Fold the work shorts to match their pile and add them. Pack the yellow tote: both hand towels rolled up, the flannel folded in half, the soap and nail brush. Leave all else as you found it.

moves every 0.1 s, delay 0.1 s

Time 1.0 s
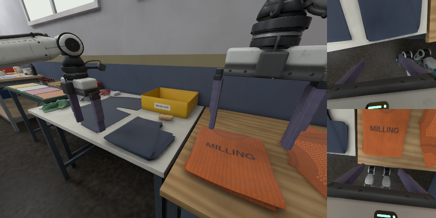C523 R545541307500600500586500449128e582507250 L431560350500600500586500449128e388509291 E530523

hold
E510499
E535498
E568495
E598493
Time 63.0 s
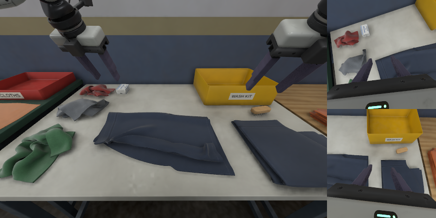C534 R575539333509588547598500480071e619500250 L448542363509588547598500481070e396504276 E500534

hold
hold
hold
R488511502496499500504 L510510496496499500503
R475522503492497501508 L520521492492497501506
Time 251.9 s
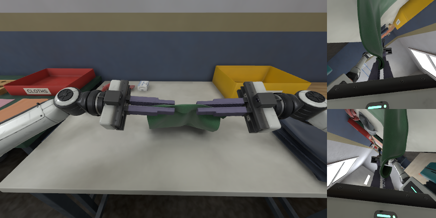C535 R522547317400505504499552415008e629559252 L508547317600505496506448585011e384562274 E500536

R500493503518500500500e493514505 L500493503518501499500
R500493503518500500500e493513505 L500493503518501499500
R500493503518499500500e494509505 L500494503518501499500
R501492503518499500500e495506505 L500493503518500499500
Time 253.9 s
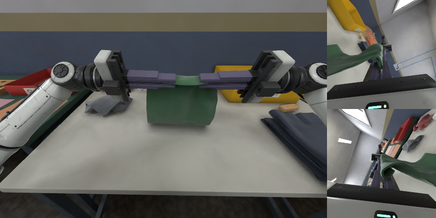C535 R523531324400503504504594533008e617571265 L508531324600503496501406467007e395568281 E500536

R500498501517499499500 L500497502517500500500
R500499501517499499500 L500499501517500499500
R500499501516500500500 L500500500516500499500
R501499501509500500500 L500499501510500500500
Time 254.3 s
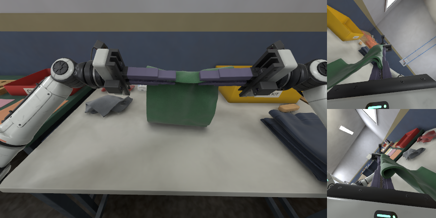C535 R523530324400503504505582557008e615572267 L508530325600503496500417444007e397569282 E500536

hold
R500500500
R500500500500500500500
R500500500
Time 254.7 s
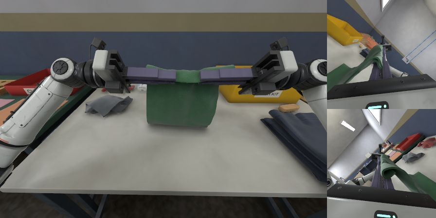C535 R523529325400503504505577563008e614573267 L508529325600503497500423437007e398570283 E500536

hold
hold
L499500500
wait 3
R500500500508500500500 L500499500508501499500
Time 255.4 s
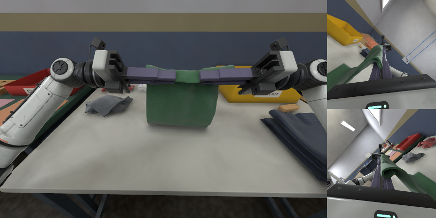C535 R523529325400503504505577563008e614573267 L508529325600503497500423437007e398570283 E500536

R500499501515499499500 L500499501515501499500
R500499501517499499500 L500499501517501500500
R501498501517500500500 L500499501518500500500
R501499501517500500500 L500498501518500499500e502501501
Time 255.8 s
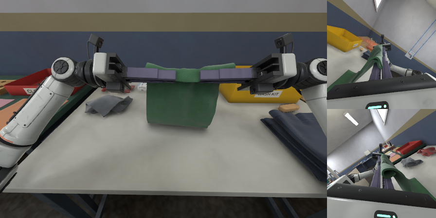C535 R523529325400503504505563578008e612574268 L508529326600503496499437422007e400571283 E500536

R500499501517499499500 L500499501517501499500
R500499501517499499500 L499499501517501500500
R500499501517500500500e497501502 L500499501517500500500
R500499501517500500500 L500498501517500499500
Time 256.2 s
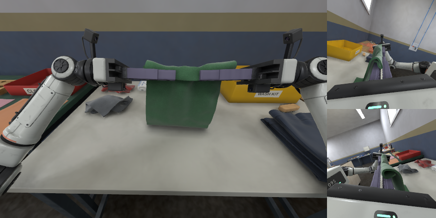C535 R523528325400503504505541591008e610576270 L508528326600503496498459409007e401572284 E500536

R501499501517500499500 L500498501517501499500
R501499501517499499500 L500499501517501500500
R500499501517499499500 L500499501517500500500
R500498501517500500500 L499499501518500499500
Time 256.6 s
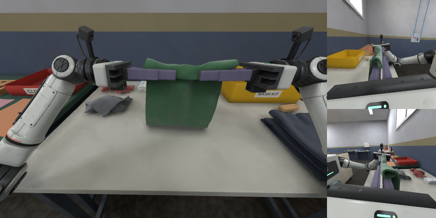C535 R523528326400503504504516599008e608577271 L508528327600503496496484401007e403573284 E500536

R500498501517500500500 L500499501518501499500
R500499501517499499500 L500499501517501500500
R500499501517499499500 L500499501517500500500
R500499502517500500500 L500499501517500499500
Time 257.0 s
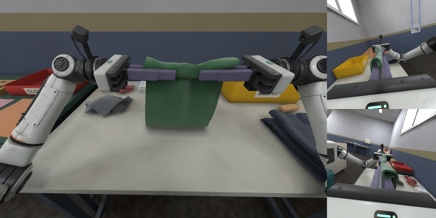C535 R523527326400503504503490599008e606578272 L508527327600503496496510401007e406574285 E500536

R500500501517500500500 L500499501517500499500e502501501
R501501501517499499500 L500500501517500500500
R501500501517499499500 L500500501517501500500
R500499501517500500500 L500500501518501499500
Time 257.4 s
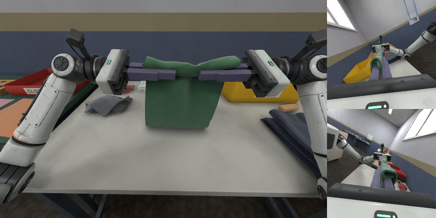C535 R523527327400503504502464593008e603579274 L508527327600503496495535407007e407575285 E500536

R500500501516500500500 L500500501518500499500
R499502502516499500500e497501501 L500500502517500500500
R499502503517499500500 L499501503516500500500
R499502503517499499500 L499501503517501500500
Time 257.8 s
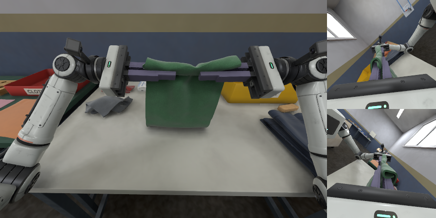C535 R523528328400503504501442581008e602580275 L508527328600503496495559419007e409577286 E500536

R498501502517499500500 L500501503517501499500
R498501503516499500500 L499501505517500499500
R496502504516498500500 L499502505517500500500
R501502504499500500500 L501502504494500500500 B500500500
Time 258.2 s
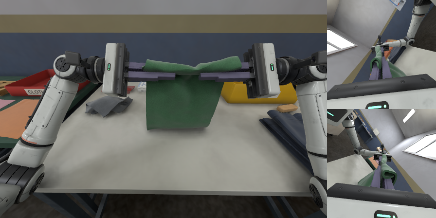C535 R524527328400504505501427569008e601581276 L508527329600503496496578437007e411578287 E500536

R501502504 L501502503486500500500
hold
hold
hold
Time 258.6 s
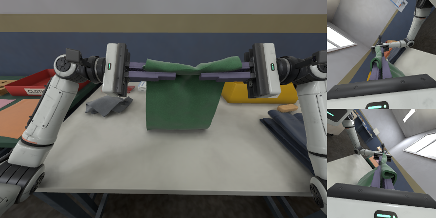C535 R524527328400504505500428569008e601581276 L508527328600503496495572431007e411578287 E500536

R501502504e505497498
Re510494496
L501501503
R502502502e517490493
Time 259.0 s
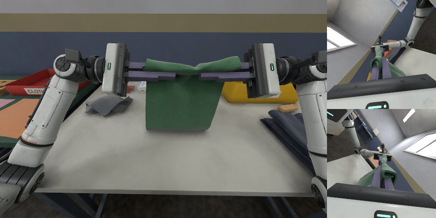C535 R524527328400504505500428569008e601580275 L508527328600503496495572431007e411578286 E500536

Re517490493
hold
R500499499
hold
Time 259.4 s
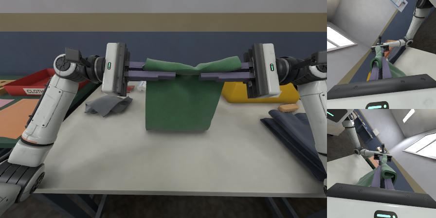C535 R524528328400504504501428569008e605578273 L508527328600503496495572431007e411578286 E500536

R500500500
hold
hold
hold
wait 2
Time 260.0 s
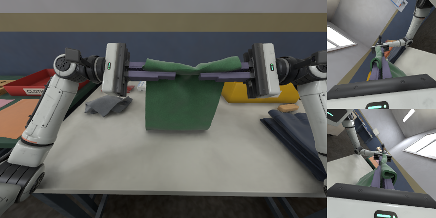C535 R524528328400504505501428569008e605578273 L508527328600503496495572431007e411578286 E500536

hold
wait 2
Re513490495
Re524481490
Re526477489
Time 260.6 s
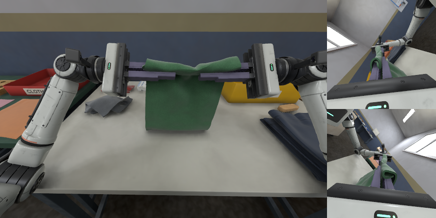C535 R524528328400504504500428569008e607576272 L508528328600503496495572431007e411578286 E500536

Re523476490
Re521476490
Re518475491
Re515476492
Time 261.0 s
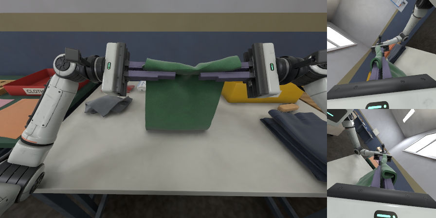C535 R524528328400504504500428569008e617566268 L508527328600503496495572431007e411577286 E500536

Re513476492
Re511477493
Re510477493
Re508479494
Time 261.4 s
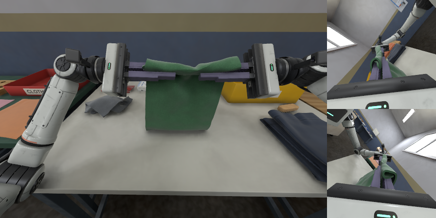C535 R524528328400503505501428569008e623556264 L508528328600503496495572431007e411578286 E500536

Re507479494
Re505480496
hold
hold
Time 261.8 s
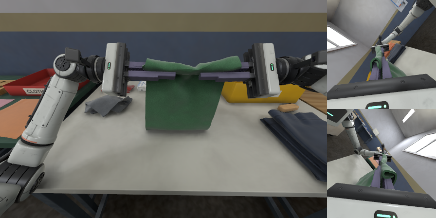C535 R524527328400503505501428569008e626546262 L508527328600503496495572431007e411578286 E500536

hold
hold
Le493495499
Le481486498
Le473478497
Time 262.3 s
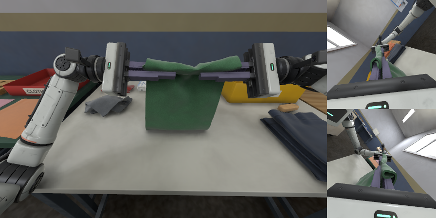C535 R524528328400503505501428569008e626546262 L508527328600503496495572431007e410577286 E500536

Le472476496
Le474473496
L500500500e477473496
Le480473496
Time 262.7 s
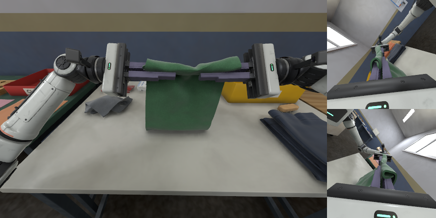C535 R524528328400503505501428569008e626546262 L508528328600503496495572431007e399567284 E500536

Le483473496
R500500500 Le486474496
Le488474496
Le489472496
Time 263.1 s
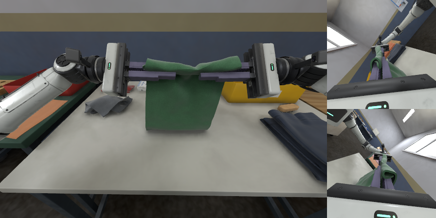C535 R524528328400504505501428569008e626546262 L508527328600503496495572431007e391555283 E500536

Le491473496
Le493476496
L499500500
hold
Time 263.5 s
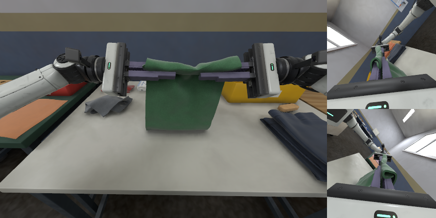C535 R524528328400504505501428569008e626546262 L508527328600503496495572431007e387543281 E500536

hold
hold
hold
hold
L500500500 E491500
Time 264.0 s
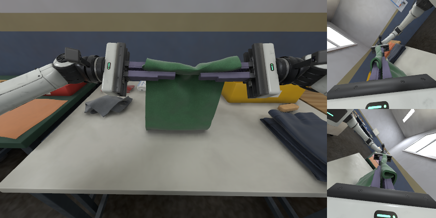C535 R524528328400504505501428569008e626546262 L508527328600503496495572431007e387543281 E500536

E468500
E438500
E415500
E412500
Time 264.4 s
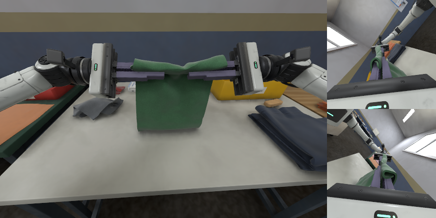C535 R512528330400504493493428569008e622546276 L497527329600503507503572431007e382543268 E494536

E431500
hold
hold
hold
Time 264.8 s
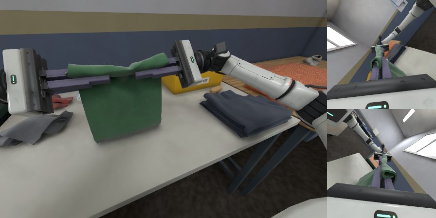C535 R480528329407504463472428563008e600546312 L465527323592503538525572435007e375543230 E475536

hold
hold
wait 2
R500500500510499504500e497508501 L500500500510500504500
R500500500520499509500 L500500500520501509500e502517502
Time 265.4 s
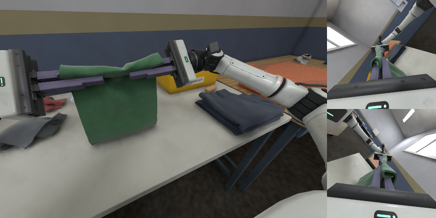C535 R478528329408504461470428563008e599546314 L463527322592503540526572436007e375543227 E474536

R500501500524499511500e494518501 L500500500523501511500e504524506
R500500500525499511500e492522502 L500500500524501511500e506525506
R500500500524499511500e490522502 L500500500525501510500e507524507
R500499500522499510500e490520501 L500500500523500509500
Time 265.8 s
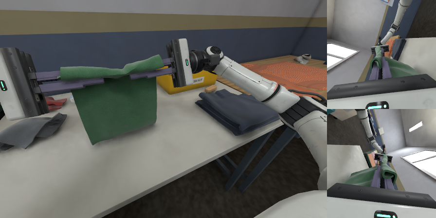C535 R478528329408504460481408534008e596553314 L463527322592503540513592462007e377551229 E474536

R500500501514500506500 L499500500514500506500e503510502
L500499500
hold
hold
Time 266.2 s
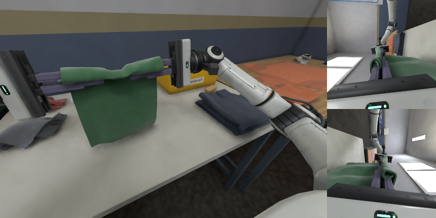C535 R478528329408504461490401513008e594558315 L463527322592502540505598483007e378556231 E474536

hold
E501500
E515500
E541500
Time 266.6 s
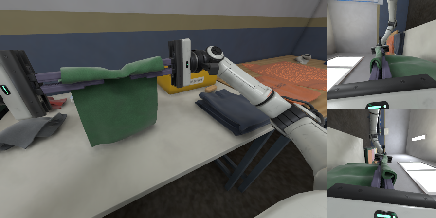C535 R478528329408504461490401514008e594558315 L463527322592502540505598483007e379556231 E474536

L500500500501500501500 E571500
E588500
E585500
E560500
